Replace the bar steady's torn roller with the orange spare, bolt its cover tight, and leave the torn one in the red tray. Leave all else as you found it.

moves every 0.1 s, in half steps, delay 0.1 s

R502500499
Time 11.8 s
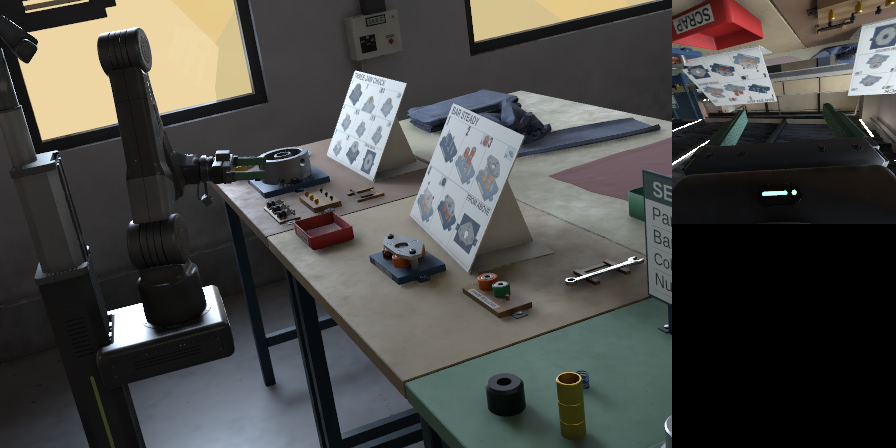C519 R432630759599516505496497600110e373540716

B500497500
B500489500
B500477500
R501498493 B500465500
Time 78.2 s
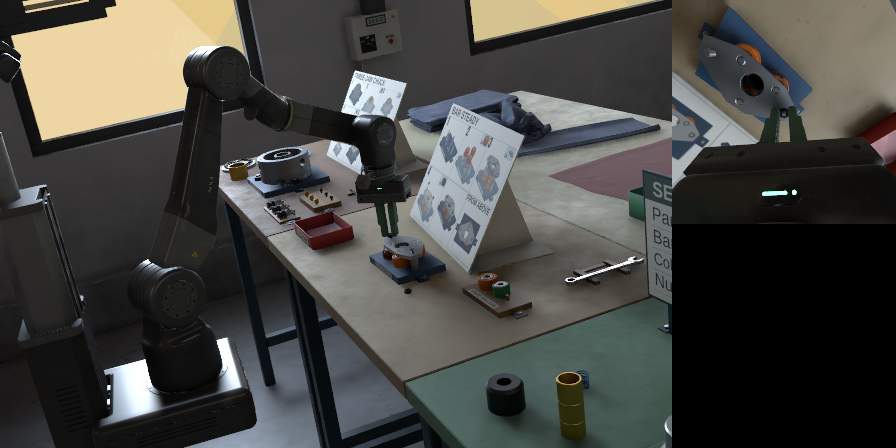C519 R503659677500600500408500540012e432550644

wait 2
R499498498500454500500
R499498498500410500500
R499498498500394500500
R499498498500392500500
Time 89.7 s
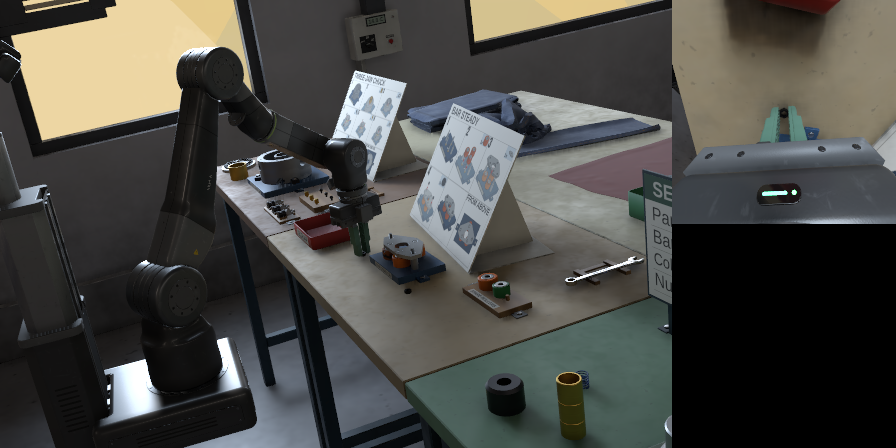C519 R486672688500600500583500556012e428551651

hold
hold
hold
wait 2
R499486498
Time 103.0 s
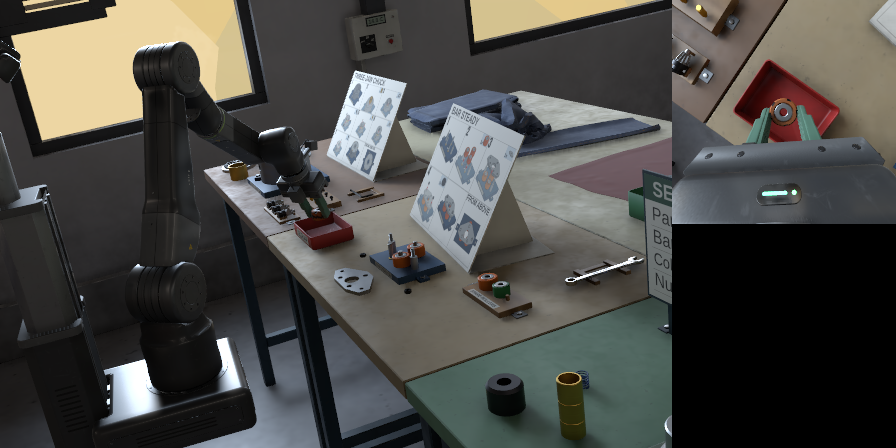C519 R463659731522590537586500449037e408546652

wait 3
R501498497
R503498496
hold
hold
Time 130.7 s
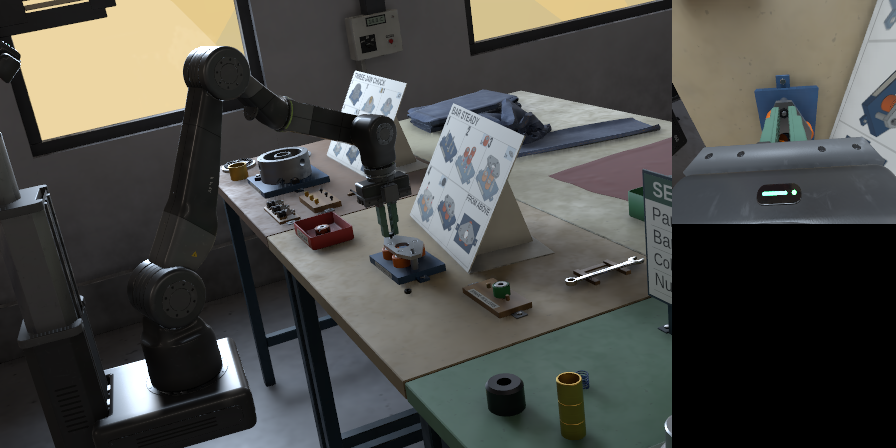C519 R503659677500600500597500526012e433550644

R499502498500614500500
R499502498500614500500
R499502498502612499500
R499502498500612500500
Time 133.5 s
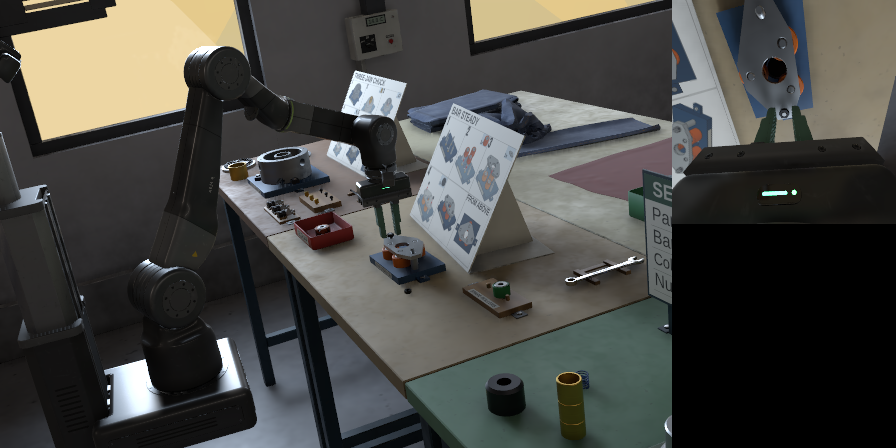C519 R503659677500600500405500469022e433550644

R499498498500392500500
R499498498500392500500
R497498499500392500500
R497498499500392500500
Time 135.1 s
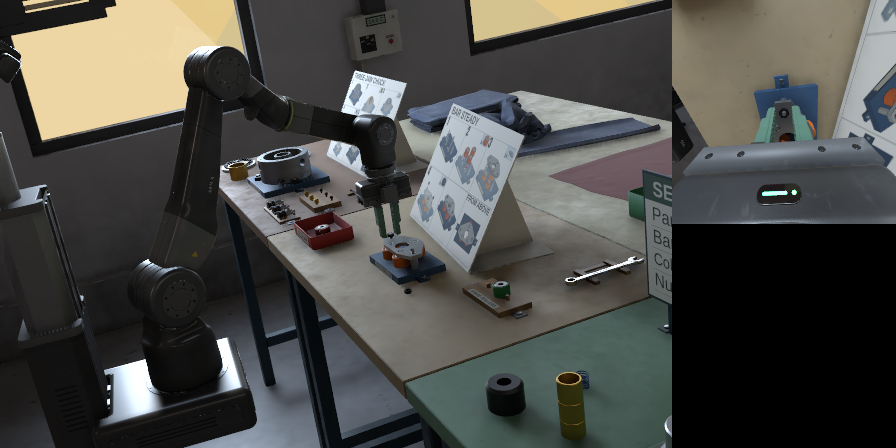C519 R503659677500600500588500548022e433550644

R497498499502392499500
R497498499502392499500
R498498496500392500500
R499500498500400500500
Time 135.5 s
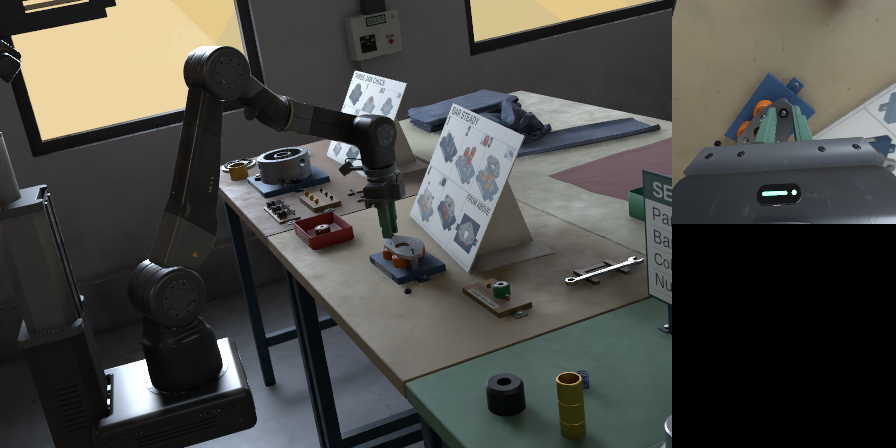C519 R503659677500600500535500594022e432550644

R499498498500436500500
hold
hold
R497498499500500500478
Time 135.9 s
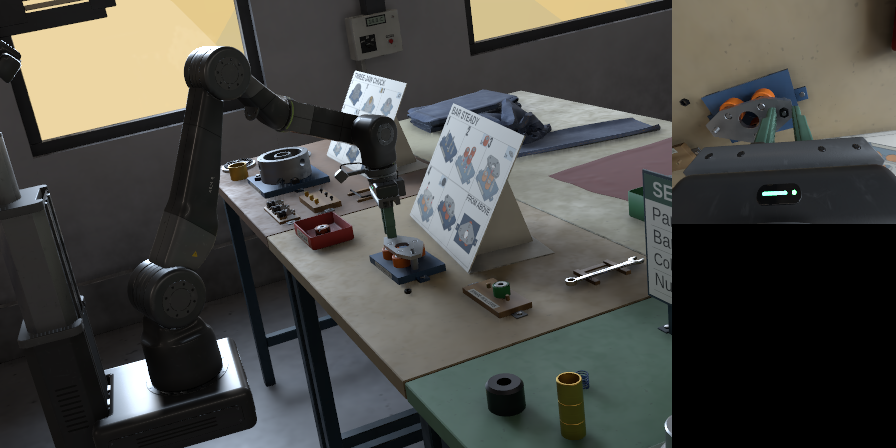C519 R503659677500600500488500599022e433550644

hold
hold
hold
hold
hold
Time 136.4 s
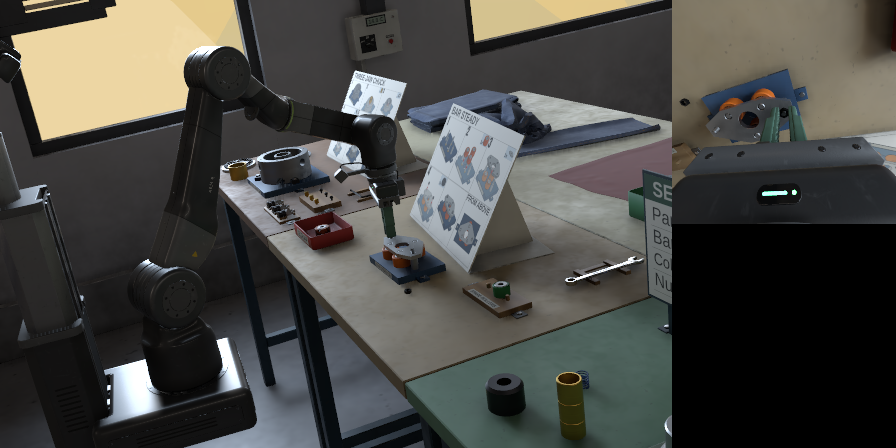C519 R503659677499600500487500599012e433550644

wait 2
R499500498502546499500
R499500498502590499500
R499500498500606500500
R499500498500608500500
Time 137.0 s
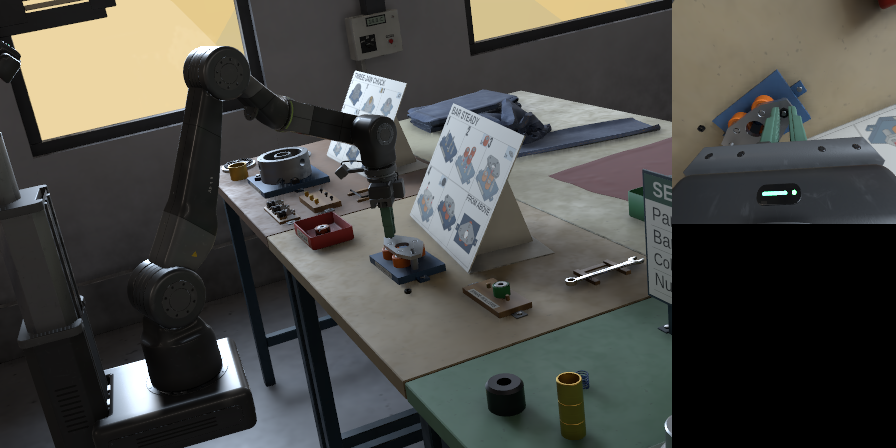C519 R503659677500600501529500596012e433550644

R499500498500608500500
R499500498500608500500
R499500498500608500500
R499500498500608500500
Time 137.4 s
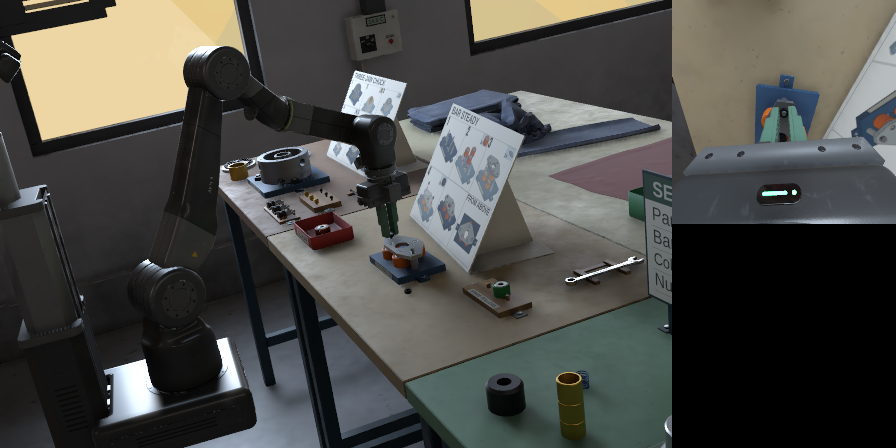C519 R503659677500600500589500545012e433550644

R499500498500608500500
R499500498500608500500
R499500498500608500500
R499500498500608500500
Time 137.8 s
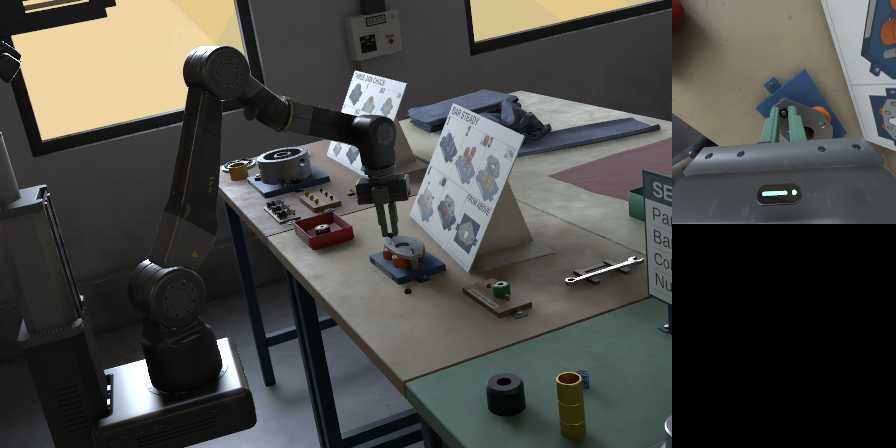C519 R503659677500600500594500467012e432550644

R499500498500608500500
R499500498500608500500
R499500498500608500500
R499500498500608500500
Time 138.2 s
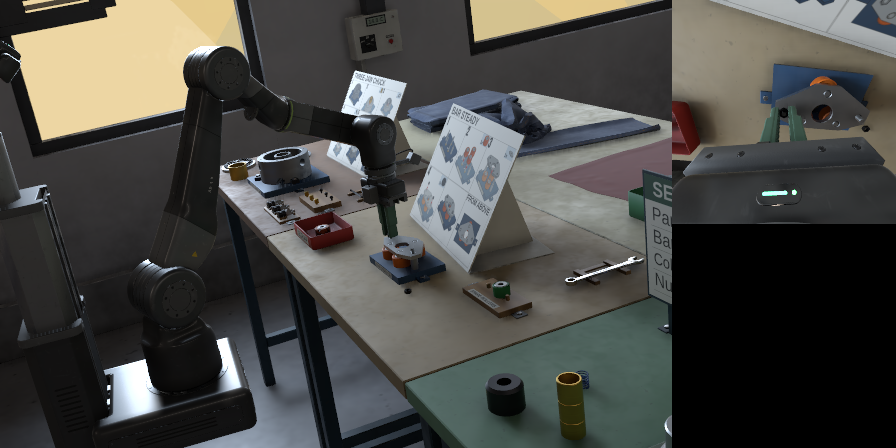C519 R503659677500600500542500409012e433550644

R499500498500608500500
R499500498500608500500
R499500498500608500500
R499500498500608500500
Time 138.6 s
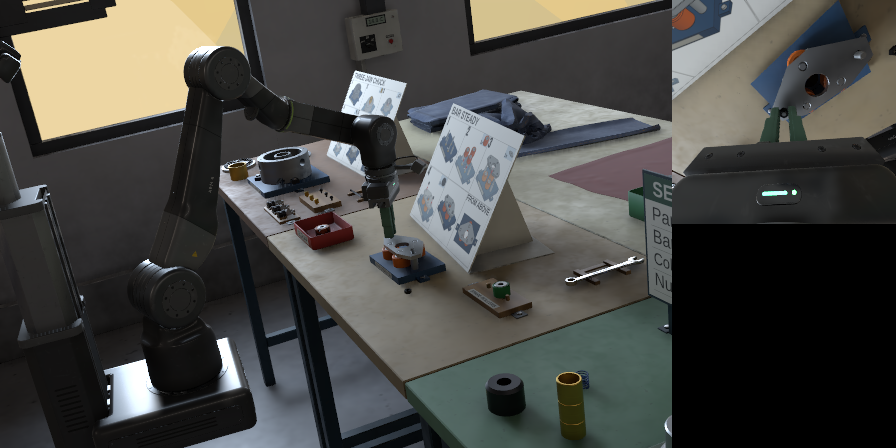C519 R503659677500600500454500411012e433550644

R499500498499608498500
R499500498499610498500
R499500498500610500500
R499500498502608499500
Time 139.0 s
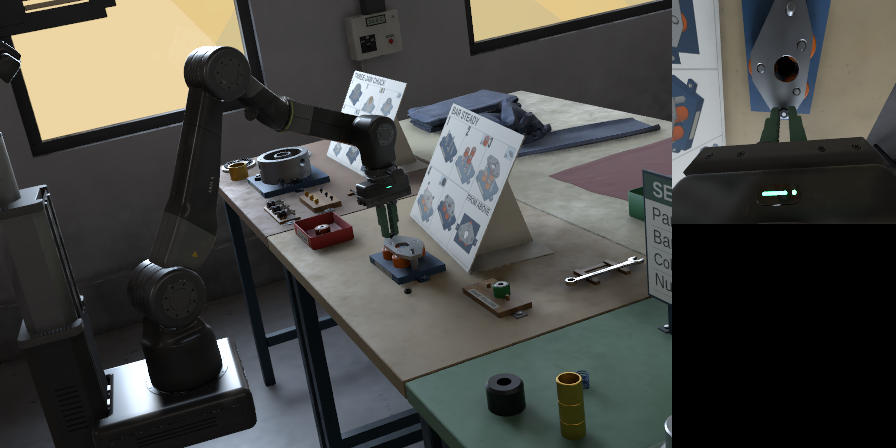C519 R503659677500600500407499463012e433550644

R499500498500608500500
R499500498500600500510
R499500498499564498500
hold
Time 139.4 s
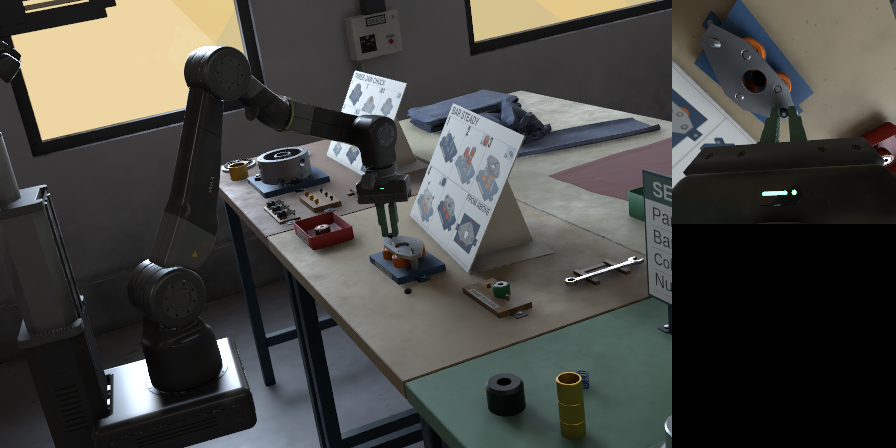C519 R503659677500600500407500538012e433550644

hold
hold
hold
R497498499500492500500
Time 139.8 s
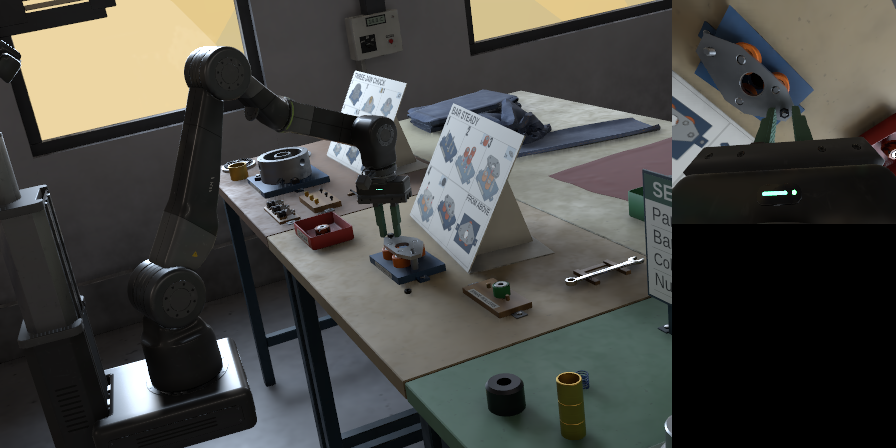C519 R504659677500600500408500539022e433550644

R497498499500456500500
R499498498500416500500
R499498498500396500500
R499498498500392500500
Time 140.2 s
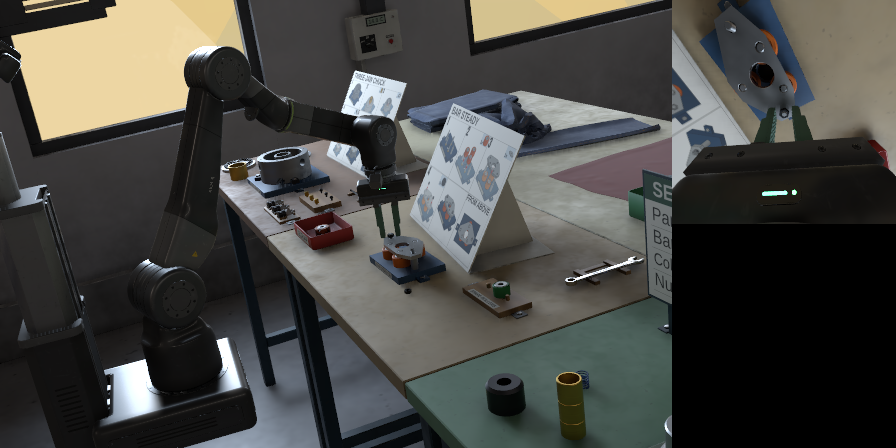C519 R503659677500600499400500498022e433550644

R497498499501392502500
R497498499501392502500
R499498498500392500500
R498498496500392500500
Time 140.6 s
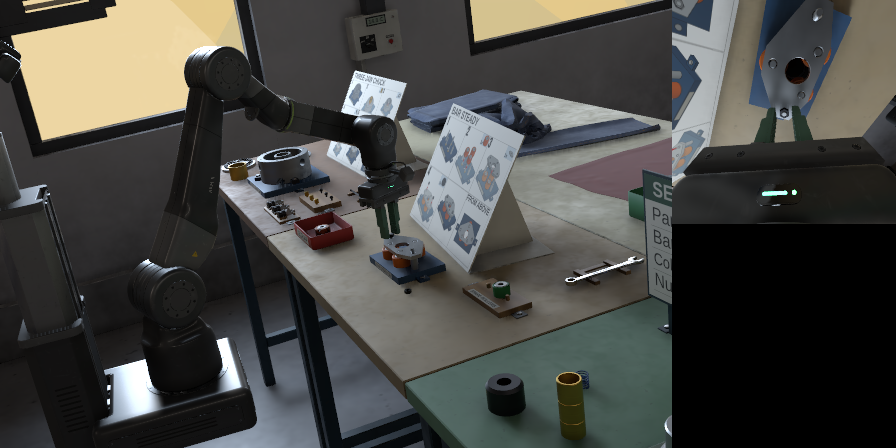C519 R504659677500600500440500420022e433550644

R496498497500392500500
R497498499500392500500
R499498498500392500500
R499498498500392500500
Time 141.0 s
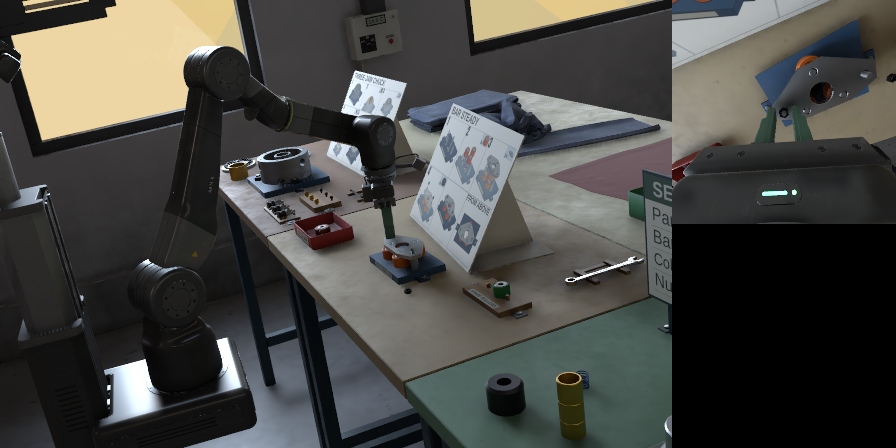C519 R503659677500600500516500401022e433550644

R499500498500392500500
R497500499500390500500
R497498499500390500500
R499498498500392500500
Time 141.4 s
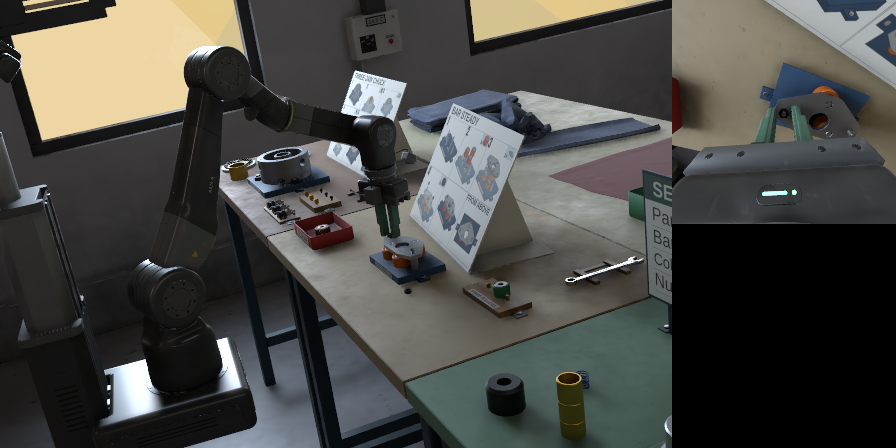C519 R503659677500600500576500435022e433550644

R499498498500392500500
R499498498500392500500
R497498499500392500500
R497498499500392500500
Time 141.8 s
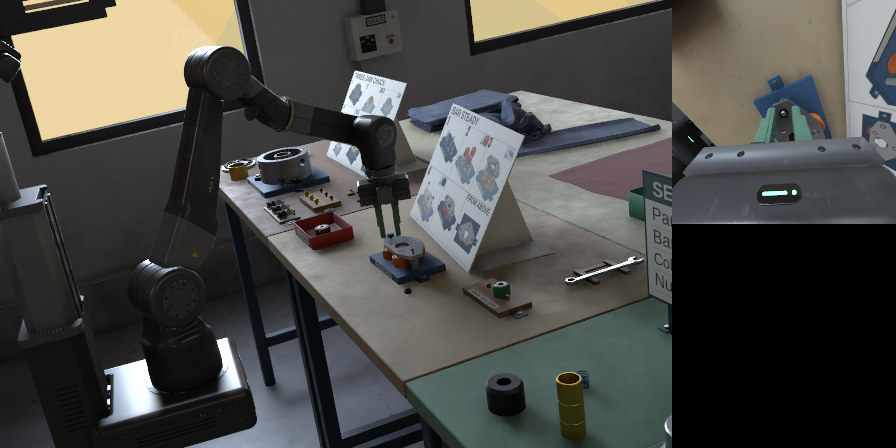C519 R503659677500600500598500520022e433550644

R497498499500392500500
R499498498500392500500
R498498496500392500500
R498500496500392500500
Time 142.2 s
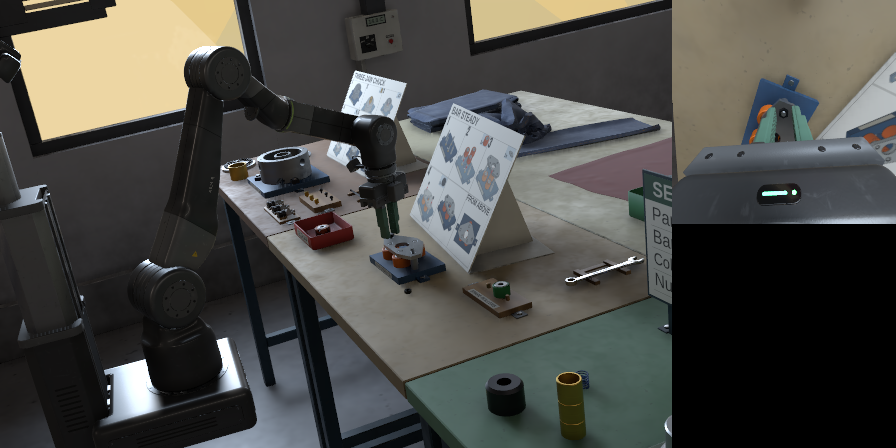C519 R503659677500600500562500579022e433550644

R499498498502392499500
R497498499502400499500
R497498499500436500500
hold
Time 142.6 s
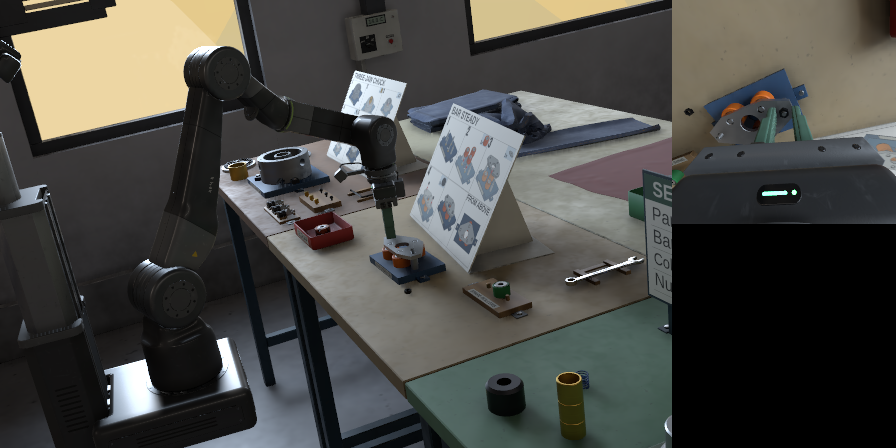C519 R503659677500600500489500599022e433550644

hold
R499498498500500500478
hold
hold
hold
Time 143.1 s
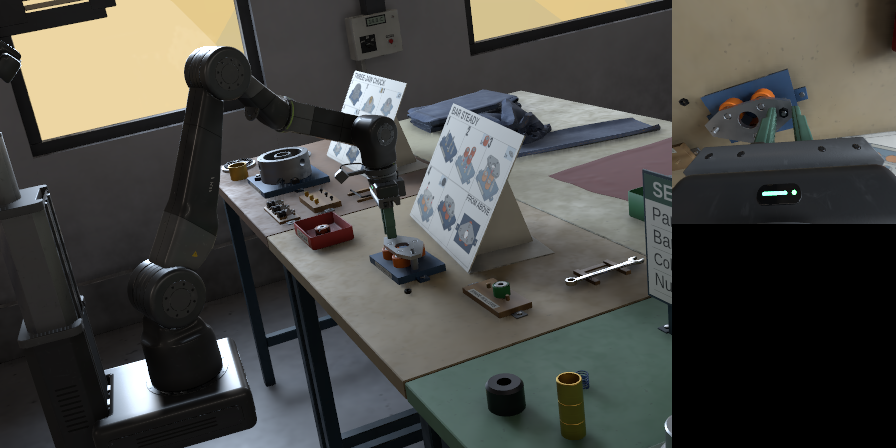C519 R503659677500600500487500599013e433550644

hold
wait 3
R497498499502546499500
R497498499502590499500
R497500499500606500500
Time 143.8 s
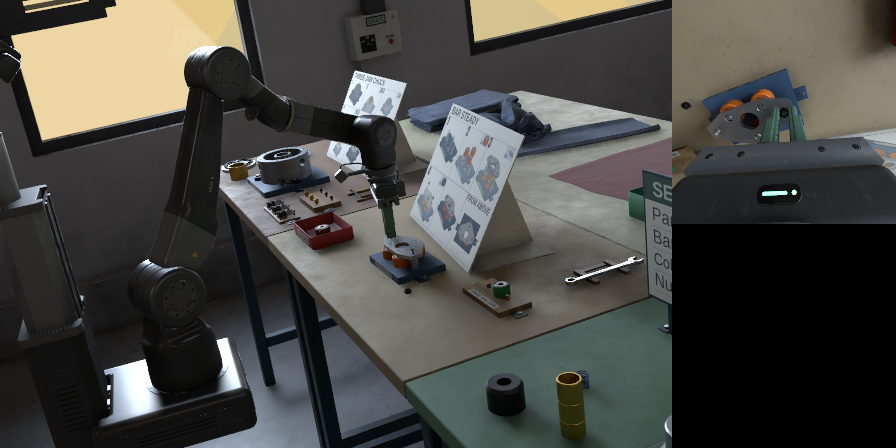C519 R503659677500600500510500599012e433550644

R497500499500608500500
R497500499500608500500
R497500499500608500500
R497500499500608500500
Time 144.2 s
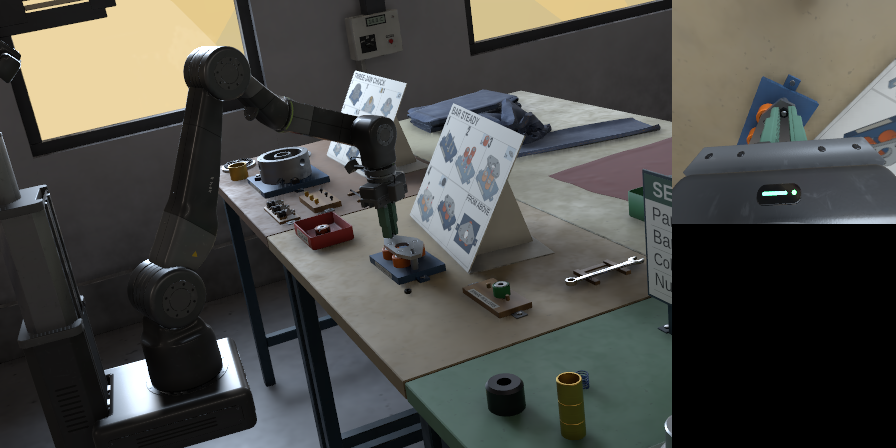C519 R503659677500600500578500562012e433550644

R497500499500608500500
R497500499502608499500
R499498498502608499500
R499498498500608500500
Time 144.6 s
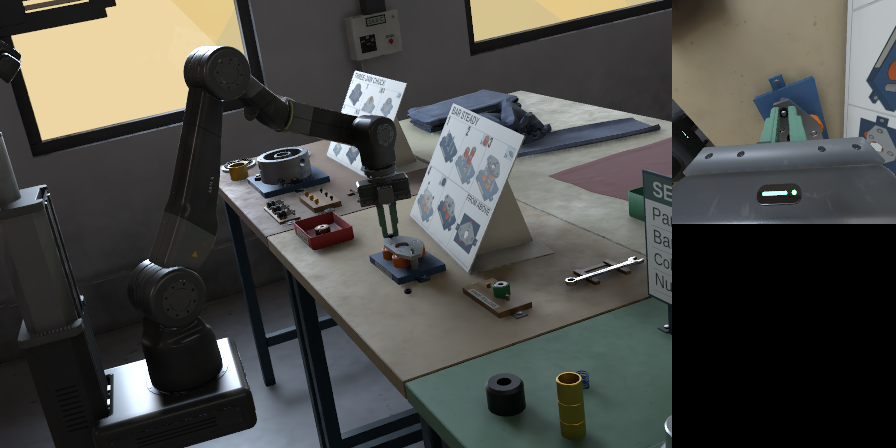C519 R503659677500600500599500486012e432550644

R499498498500608500500
R500498500500608500500
R500500500500608500500
R500500500502608499500
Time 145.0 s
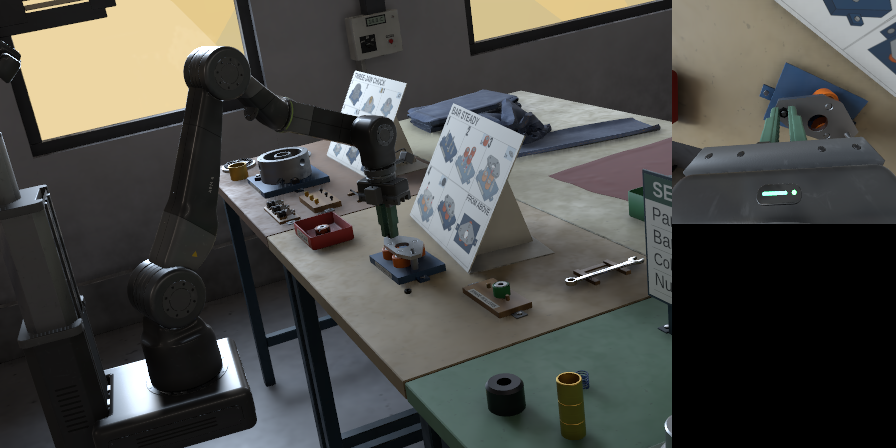C519 R503659677500600500567500426012e433550644

R499500498502608499500
R499500498500608500500
R499500498500608500500
R499500498499608498500
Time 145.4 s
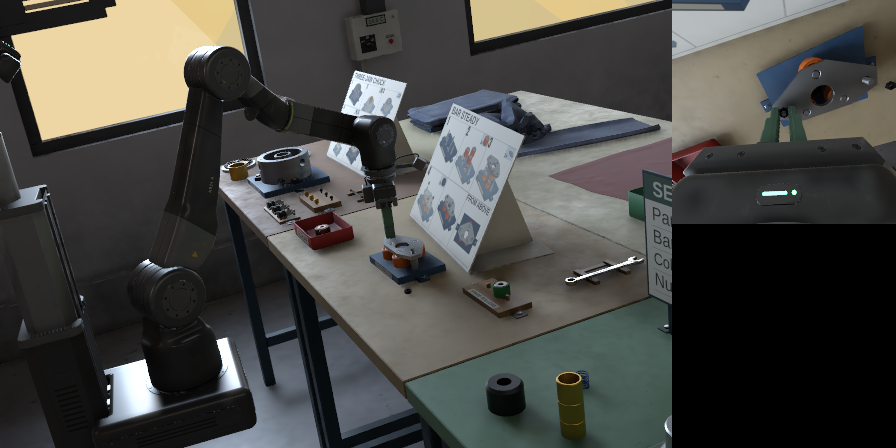C519 R503659677500600500493500400012e433550644

R499500498499610498500
R499500498500610500500
R499498498500608500500
R499498498500608500500
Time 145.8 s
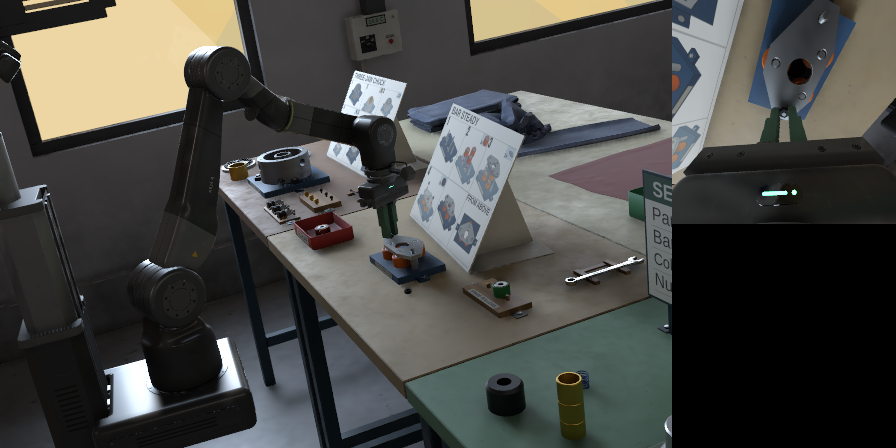C519 R503659677500600500422499437012e433551644

R499498498499608498500
R499500498499608498500
R499500498500600500510
R499498498502564499500
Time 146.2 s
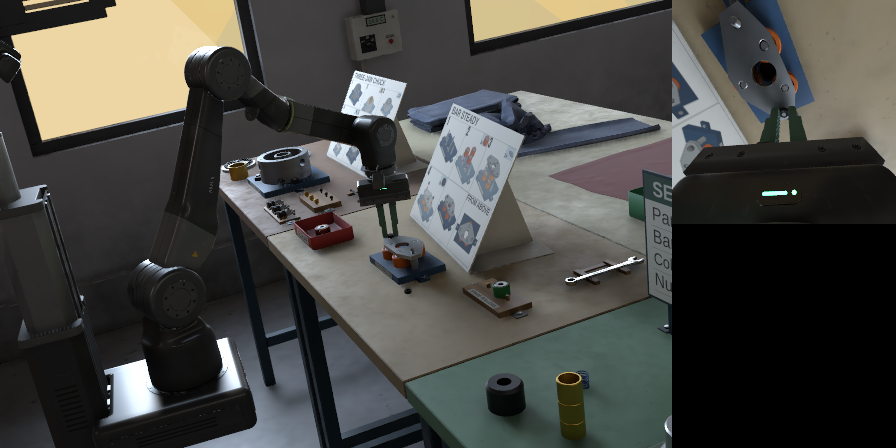C519 R503659677499600500402500521012e433551644

hold
hold
R498500496500492500500
R496500497500456500500
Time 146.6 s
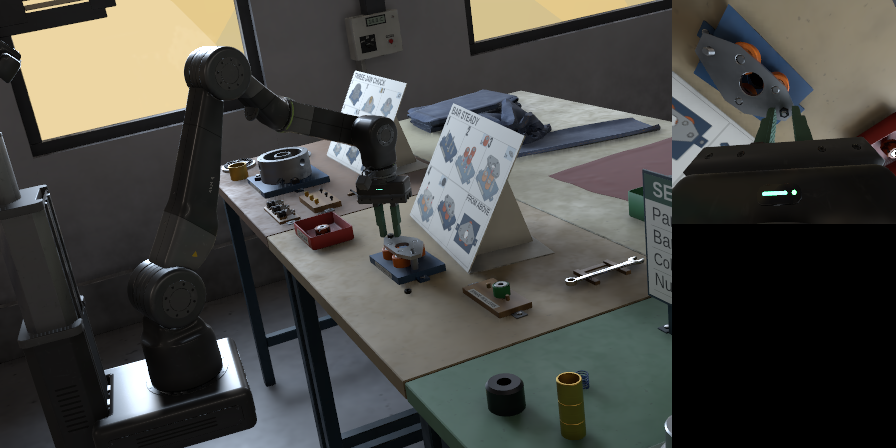C519 R503659677500600500408500539022e433550644

R497498499500416500500
R499498498500394500500
R499498498500392500500
R499498498500392500500
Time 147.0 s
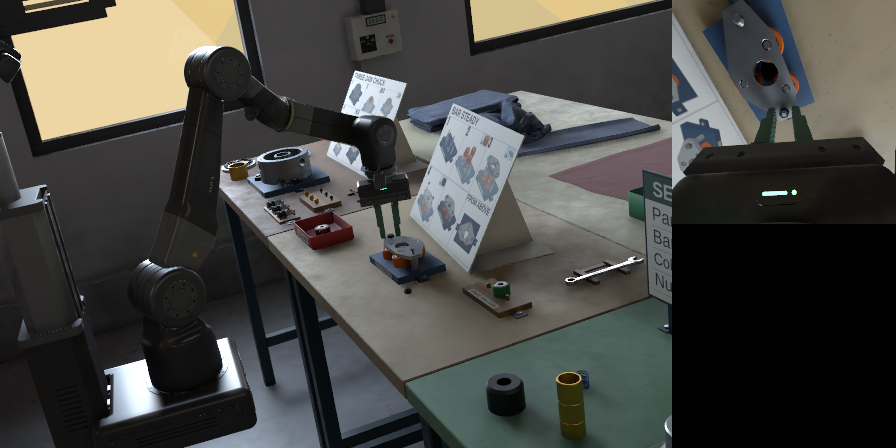C519 R503659677500600500401500488022e433550644

R497498499500392500500
R497498499500392500500
R497498499500392500500
R499498498500392500500
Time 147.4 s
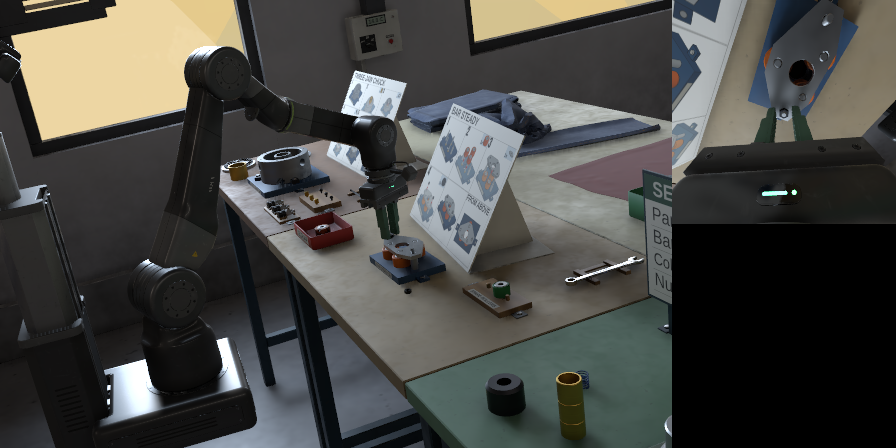C519 R503659677500600500440500420022e433550644

R499498498500392500500
R499498498500392500500
R499498498500392500500
R497500499500392500500
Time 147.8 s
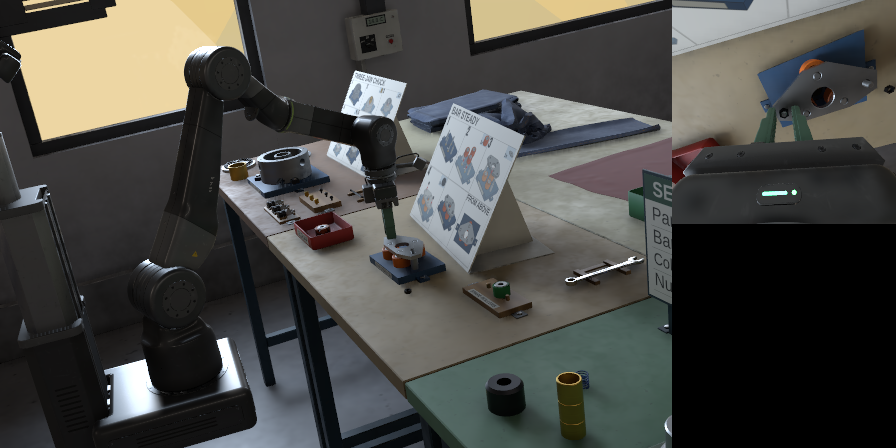C519 R503659677500600500516500401022e433550644

R497500499500392500500
R497498499500392500500
R499498498500392500500
R499498498500392500500
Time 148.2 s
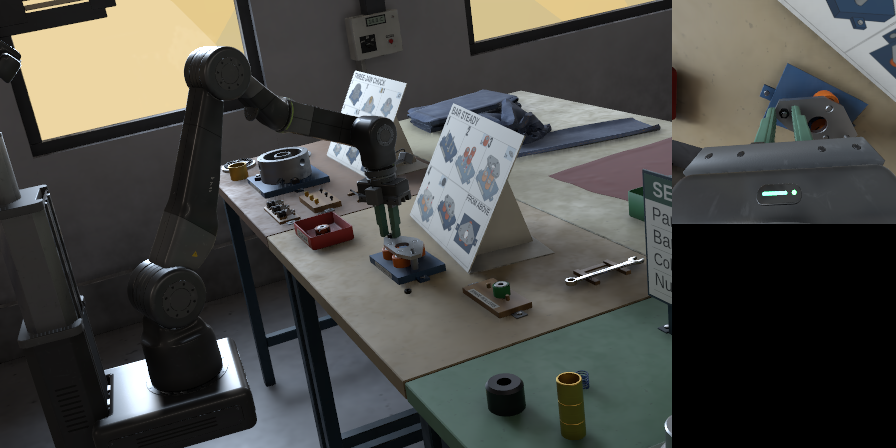C519 R503659677500600500587500451022e433550644

R498498496500392500500
R498498496500392500500
R497498499500392500500
R497498499500392500500
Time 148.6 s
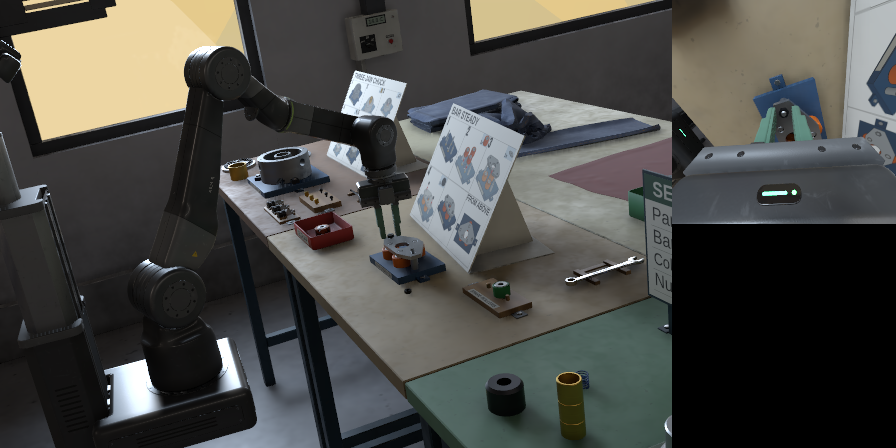C519 R503659677500600500596500529022e433550644

R497498499500390500500
R499498498500390500500
R499500498502392499500
R499500498502392499500
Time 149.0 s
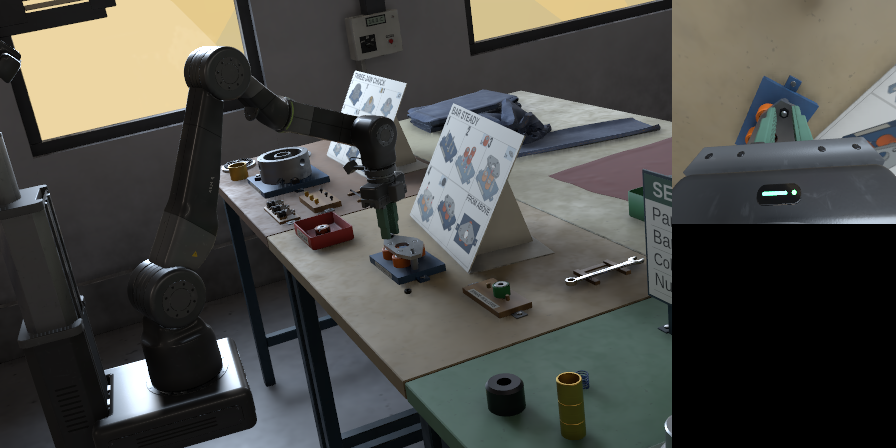C519 R503659677500600500553500585022e433550644

R499498498500400500500
R499498498500438500500
R497498499500476500500
hold
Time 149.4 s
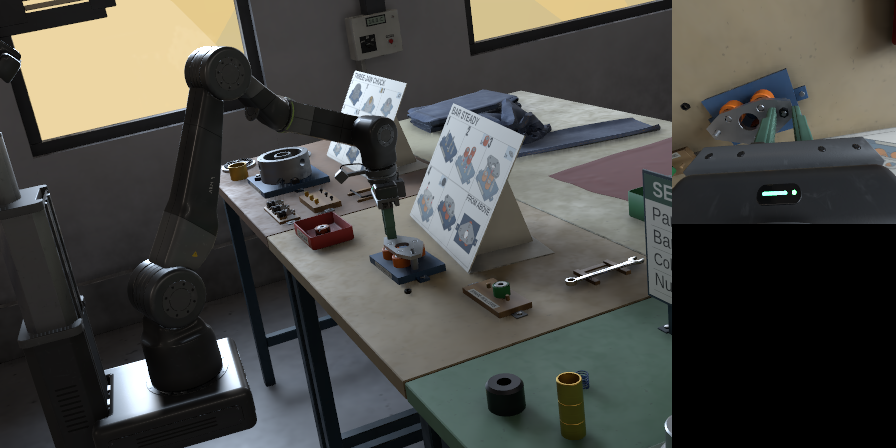C519 R504659677500600500490500599022e433551644

R497498499500500500478
hold
hold
hold
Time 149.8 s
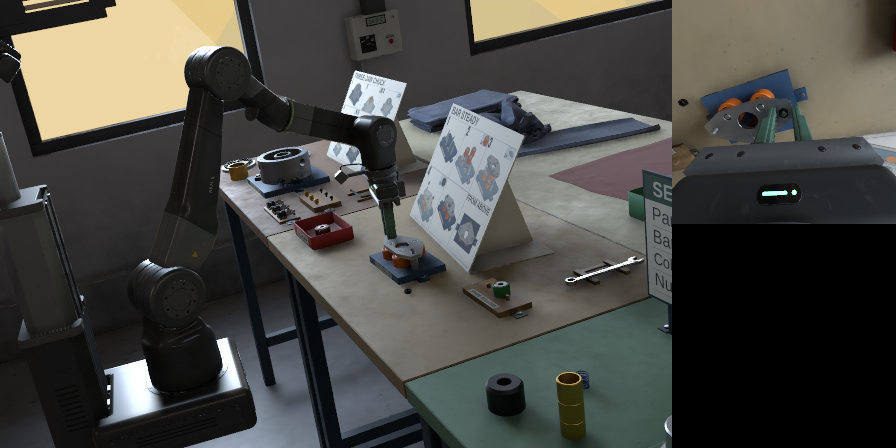C519 R503659677500600500487500599016e433551644

R499498498
hold
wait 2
R499498498500546500500
R499498498500590500500
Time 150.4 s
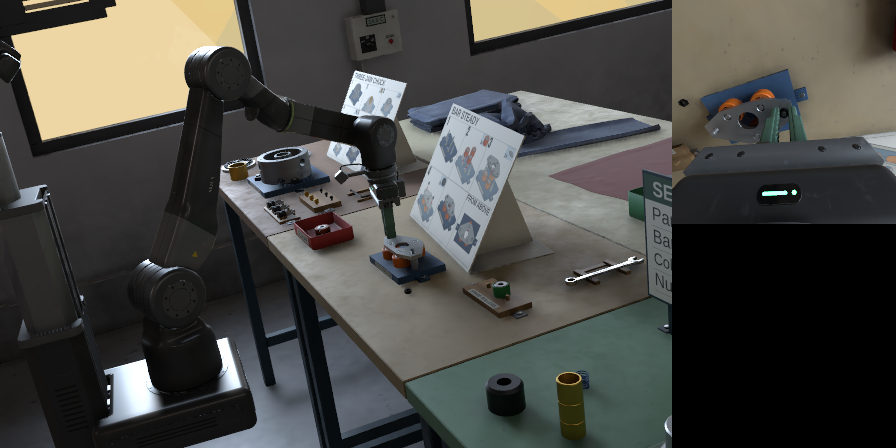C519 R503659677499600500491500600012e433551644

R499498498499606498500
R499498498499608498500
R499498498500608500500
R499498498500608500500
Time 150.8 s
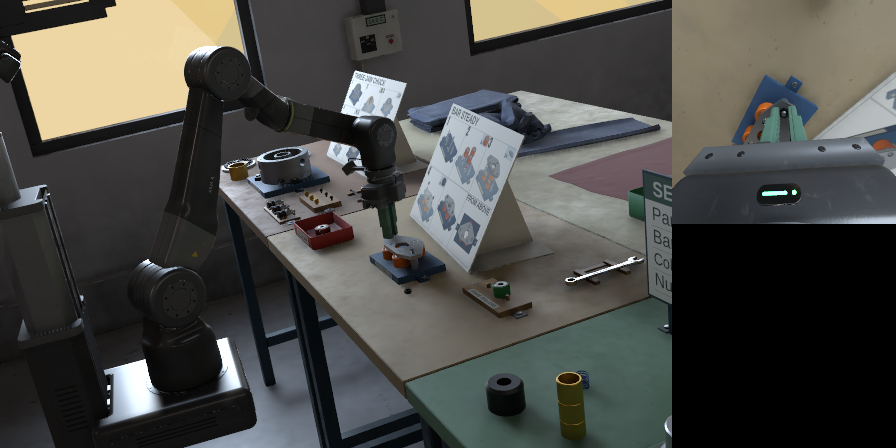C519 R503659677500600500565500576012e433550644

R499498498500608500500
R499498498500608500500
R499498498500608500500
R499498498500608500500
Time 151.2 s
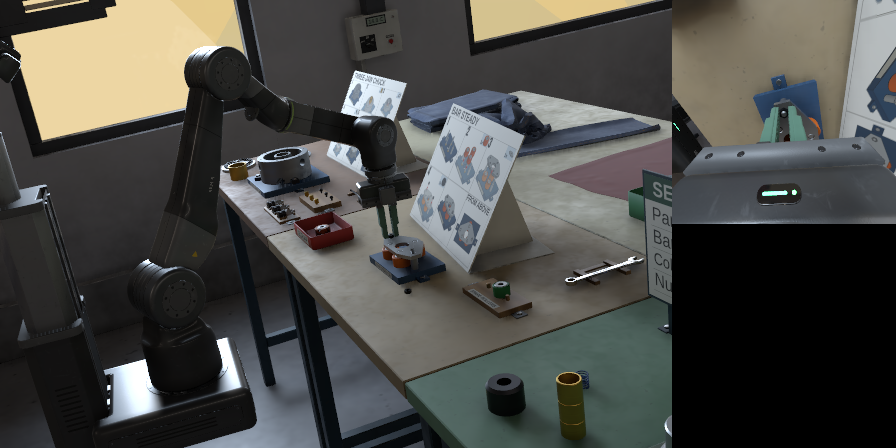C519 R503659677500600500600500507012e433551644

R499498498499608498500
R499498498499608498500
R499498498500608500500
R499498498502608499500
